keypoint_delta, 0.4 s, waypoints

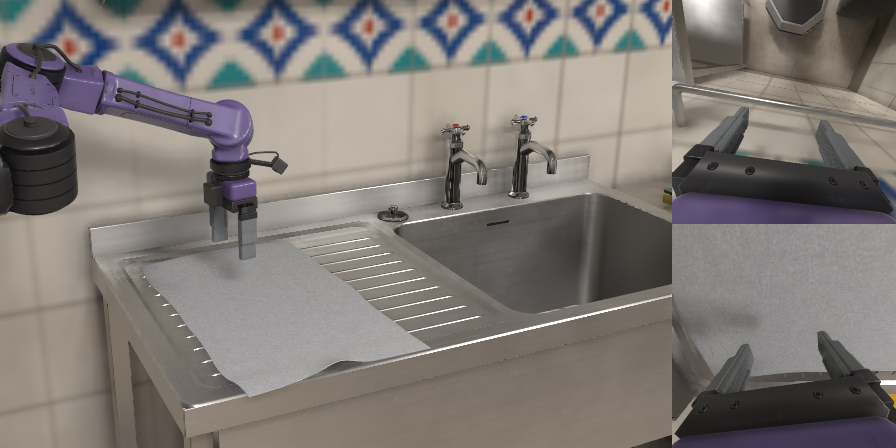R -179 591 1520, 0 100 0, 57 0 -82, 90. L -790 332 1419, 0 100 0, -90 0 -43, 94. Camera 683, 0 34 94, 100 0 0

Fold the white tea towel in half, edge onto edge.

R565519449513500511486499485 L500500500
